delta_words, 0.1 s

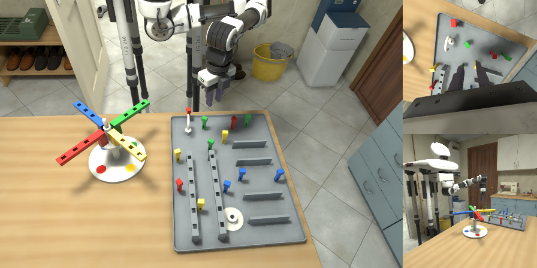R 72 580 613, 0 100 -1, 80 1 61, 28. Base. Camera 761, 4 78 63, 100 -5 0

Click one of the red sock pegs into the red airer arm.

R right 48 down 21 away 14 cw 2 B500500500
